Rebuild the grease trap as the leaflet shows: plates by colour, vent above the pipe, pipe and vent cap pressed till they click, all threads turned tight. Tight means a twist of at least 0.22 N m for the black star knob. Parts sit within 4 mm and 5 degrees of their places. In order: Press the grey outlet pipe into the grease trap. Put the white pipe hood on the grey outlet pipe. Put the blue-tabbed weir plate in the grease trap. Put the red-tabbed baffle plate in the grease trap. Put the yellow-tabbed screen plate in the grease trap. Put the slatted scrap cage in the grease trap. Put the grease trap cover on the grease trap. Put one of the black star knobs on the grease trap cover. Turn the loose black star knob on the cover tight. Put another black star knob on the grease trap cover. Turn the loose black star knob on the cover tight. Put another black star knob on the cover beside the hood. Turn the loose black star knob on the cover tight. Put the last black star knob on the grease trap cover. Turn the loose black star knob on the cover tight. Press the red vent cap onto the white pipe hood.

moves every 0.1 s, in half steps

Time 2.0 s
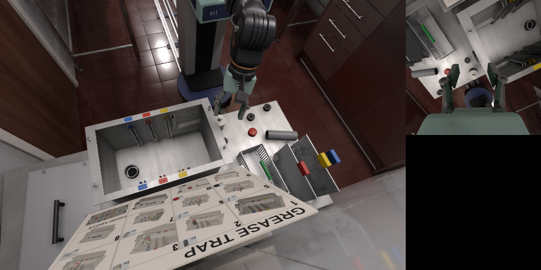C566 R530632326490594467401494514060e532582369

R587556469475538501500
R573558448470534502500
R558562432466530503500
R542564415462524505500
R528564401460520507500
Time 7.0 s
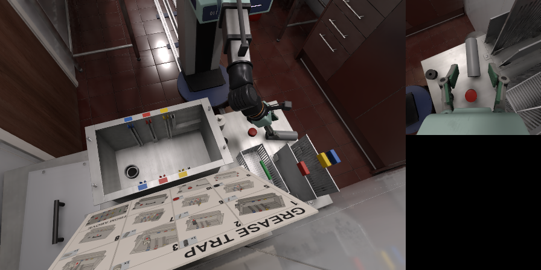C566 R579671336570571495493500400063e538626364

R508534500500494500500
R512552499500492500500
R512558499500492500500
R515558500
R515554500
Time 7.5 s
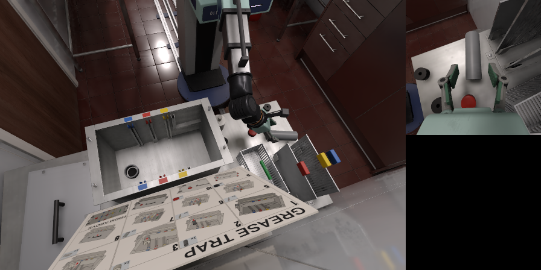C566 R582682336571571499498500400063e539635361

R513548501
R510540499
R506526500
R504514501
R502506499
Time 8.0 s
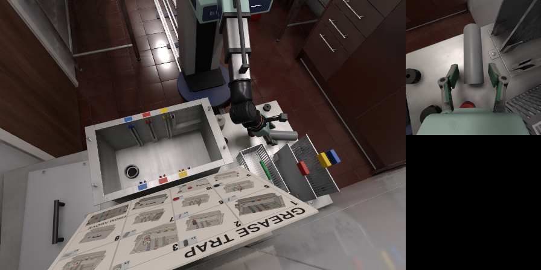C566 R584689336571571499498500400063e541641361

hold
R500502500500500500460
R500500500500500500460
R500500500500500500460
R500500500500500500460
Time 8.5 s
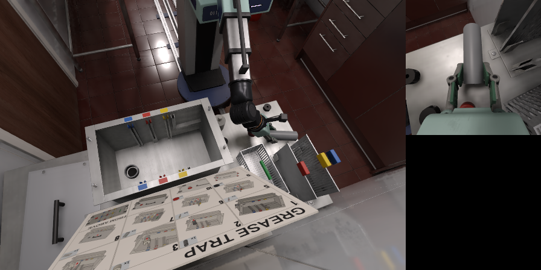C566 R584689336571571499498500400039e541642361

R500500500500500500490
R500500500500500500490
R500500500500500500490
hold
hold
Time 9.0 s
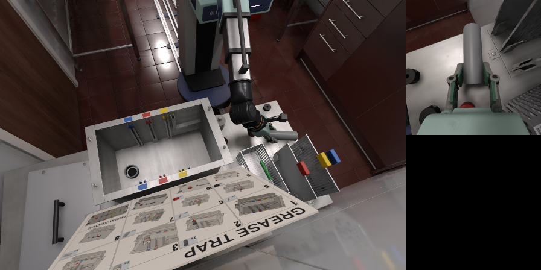C566 R584689336571571499498500400039e541642361

hold
hold
R500478500
R498452501
R484424496500498506500
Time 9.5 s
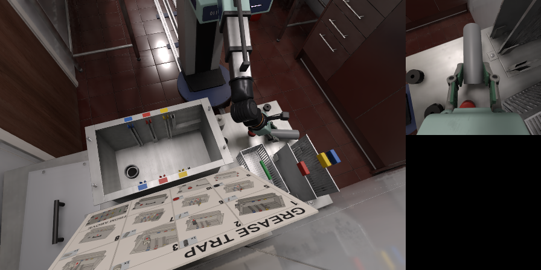C566 R584684336570571499498500400039e541639361

R468408488500494515500
R444404478501492527500
R425406471500490537500
R412408467499488542500
R407408464500488544500
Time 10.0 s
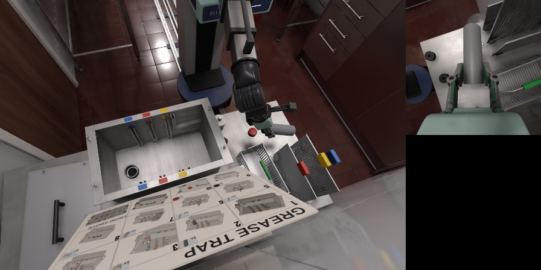C566 R570664331552585503505500400039e539616355

R407408464500488544500
R406408462499488546500
R405406465497488547500
R404406463497488547500
R404406463496488545500
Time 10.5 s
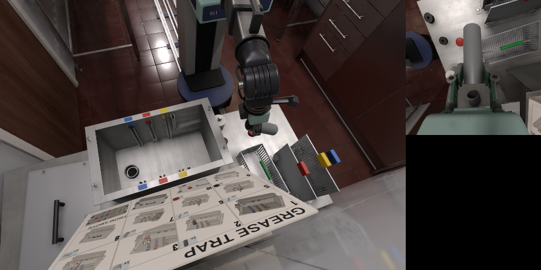C566 R549643323520598504513501401039e536592346

R406408462496486545500
R404408463496486545500
R402412461496484545500
R397420459501482541500
R390430456506478536500
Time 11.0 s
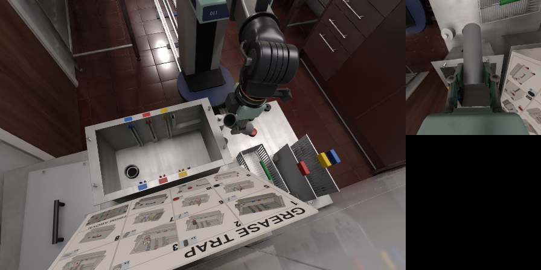C566 R528624315489599502524505403039e534574339

R384446456511474532500
R375458456514472529500
R373474457513470530500
R368486460507470531500
R367500465497472532500
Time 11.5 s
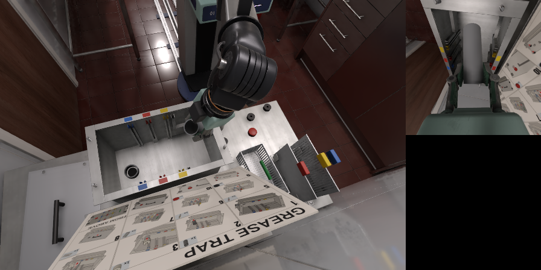C566 R500617305466594505541520411039e522568327

R367510469491474534500
R367518471485474533500
R365520472480474533500
R366522474478472531500
R368524473478472531500
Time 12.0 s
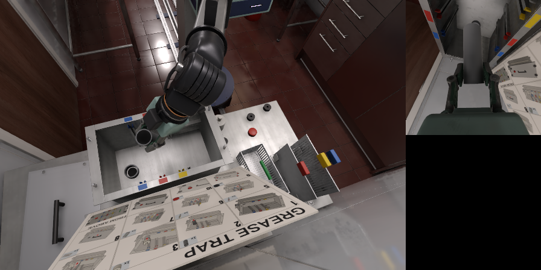C566 R471621299446583485553520418039e507576331

R375534475477474529500
R385550476479478527500
R412570481483482519500
R440588488487488514500
R469602492
